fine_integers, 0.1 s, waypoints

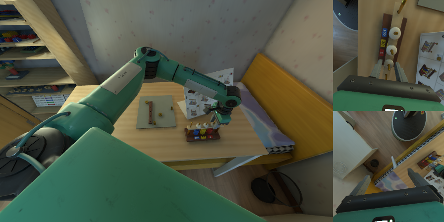R 375 -419 463, 0 0 -100, 0 100 0, 110. L 544 -51 127, 0 1 -100, 85 53 0, 37. Base. Head 27 51. Camera 123 32 658, 56 29 -78, 45 -89 0
37521,-41859,46306,12,-31393,-30,11000,54358,-5139,12686,-15265,-27384,-141,3699,0,0,0,4697,8886

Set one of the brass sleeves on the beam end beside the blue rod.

37519,-41870,46304,12,-31404,-16,11000,54286,-4885,15389,-15171,-27474,-59,3699,-8,16,-2,4668,8885
